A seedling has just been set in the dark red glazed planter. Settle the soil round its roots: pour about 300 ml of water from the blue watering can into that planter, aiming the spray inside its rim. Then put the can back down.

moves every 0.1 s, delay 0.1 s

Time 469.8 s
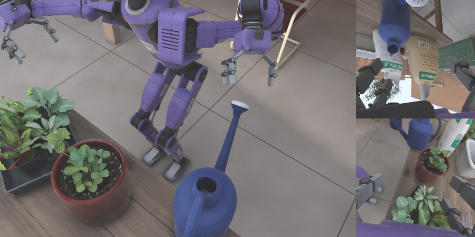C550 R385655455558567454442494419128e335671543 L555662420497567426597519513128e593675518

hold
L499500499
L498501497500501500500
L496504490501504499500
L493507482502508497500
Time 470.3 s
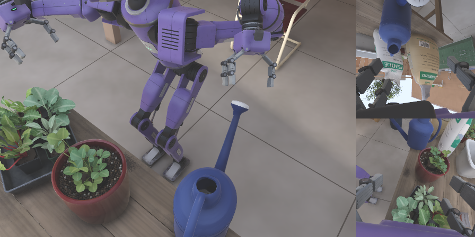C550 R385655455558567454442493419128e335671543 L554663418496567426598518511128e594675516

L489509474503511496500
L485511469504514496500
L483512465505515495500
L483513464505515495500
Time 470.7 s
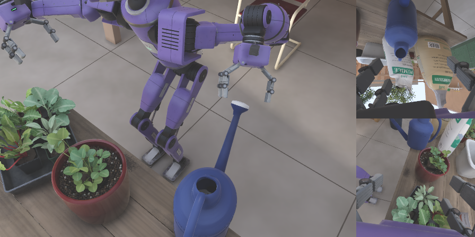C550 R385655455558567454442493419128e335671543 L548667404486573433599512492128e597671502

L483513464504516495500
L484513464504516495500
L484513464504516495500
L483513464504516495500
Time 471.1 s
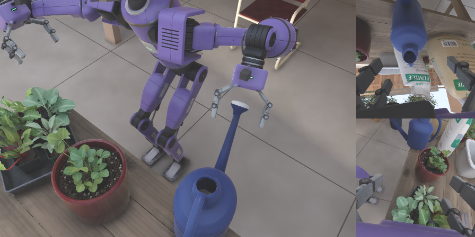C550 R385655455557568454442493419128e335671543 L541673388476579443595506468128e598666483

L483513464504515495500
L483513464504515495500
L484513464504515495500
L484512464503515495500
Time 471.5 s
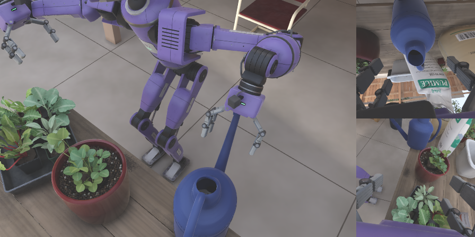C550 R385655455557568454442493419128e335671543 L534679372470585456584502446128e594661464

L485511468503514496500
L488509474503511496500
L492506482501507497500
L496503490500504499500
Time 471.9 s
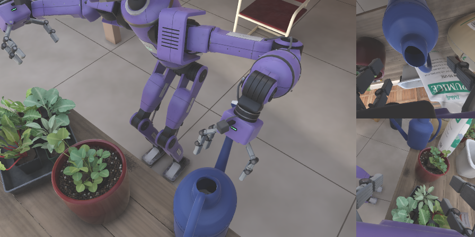C550 R385655455557568454442494419128e335671543 L528684360468588466574500432128e588656451

L499501496500502500500
hold
L500500500
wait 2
L499501499
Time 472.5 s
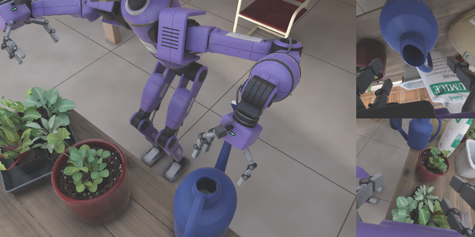C550 R385655455558567454442494419128e335671543 L528684359468588466573500431128e588656450

L498504498
L496509497
L494516495
L492521493
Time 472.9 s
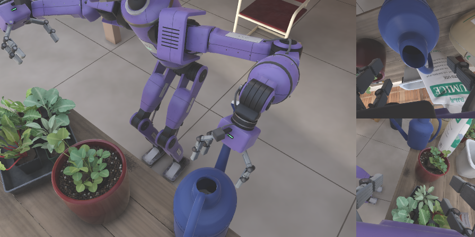C550 R385655455558567454442494419128e335671543 L526688358468588466573500431128e587656449

L491523492
L491522492500501500500
L492519493
L494517494
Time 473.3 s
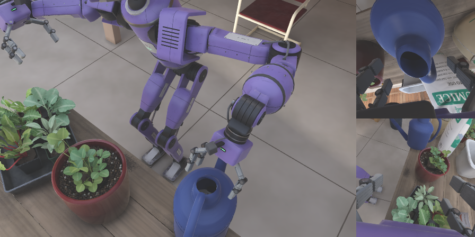C550 R385655455558568454442494419128e335671543 L522698354467589467572500431128e586657446

L495515495e498497497
L496510496
L498506498
L499503499
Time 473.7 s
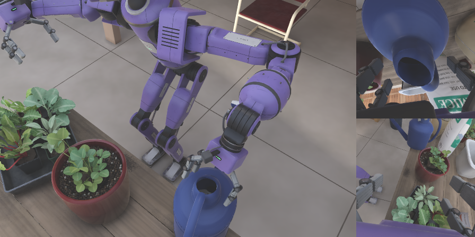C550 R385655455558567454442494419128e335671543 L521703352467588467572500431128e585656445

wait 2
L500500500500500500460
L500500500500500500460
L500500500500500500460
hold
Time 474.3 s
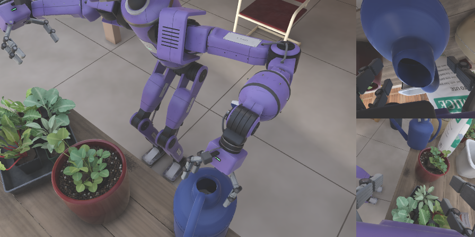C550 R385655455558567454442494419128e335671543 L520703352467588466572500431125e585656444

L500500500500500500460
L500500500500500500460
L501500500500500500460
L501500499500500500460
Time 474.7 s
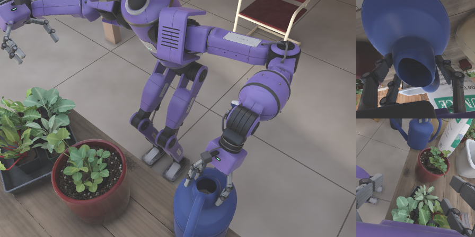C550 R385655455558567454442494419128e335671543 L520703352467588467572500431088e585656444

L501500499500500500460
L502500498499500500490
L502500498499499500490
L502500498500499499490
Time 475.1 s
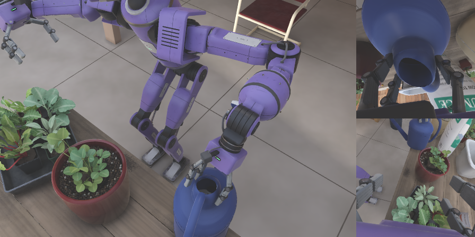C550 R385655455558567454442494419128e335671543 L520703352467588466572501431087e585656445

L501500499500498499500
L501500499499495500500
L502500498499491500500
L501500498500487500500
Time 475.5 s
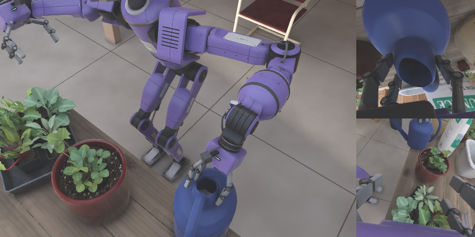C550 R385655455558567454442494419128e335671543 L520703352469588464576500435086e585655445

L500500499500484500500
L500500498500483500500
L500500498499482500490
L500500498499482500500
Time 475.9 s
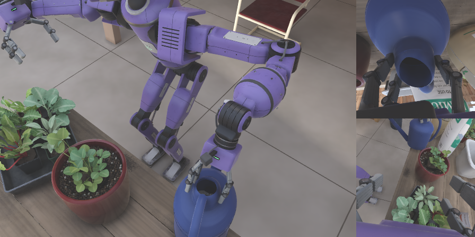C550 R385655455558567454442494419128e335671543 L521703352478588458589501455084e585654445

L500500499500482499500
L500500499500483499500
L500500499500483500500e495491495
L500500500500483499500
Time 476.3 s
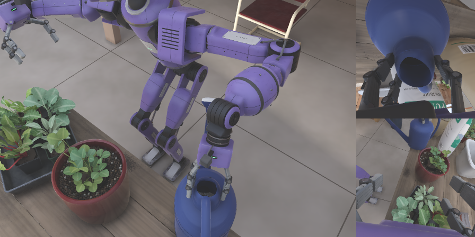C550 R385655455558568454442494419128e335671543 L521702351490588454598501481083e583651443

L499500500500484499500
L500500499499484499500
L500500499499484499500
L500501499500483499500
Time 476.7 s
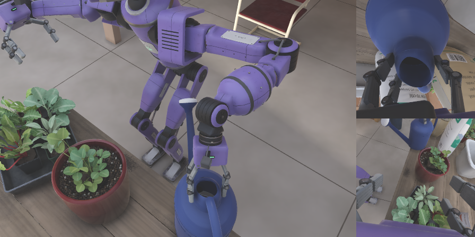C550 R385655455558568454442494419128e335671543 L521702351502588453600501505083e580649439

L500501499500483499500
L500501499500483499500
L500501500500484499500
L500501500500485499500
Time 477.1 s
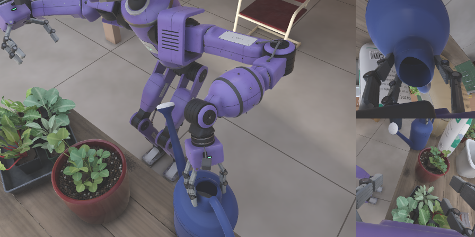C550 R385655455558568454442493419128e335671543 L521702351514588455595501531083e576647434

L500501499500487499500
L500501499500491499500
L500501499500495500500
L501501500501497500500
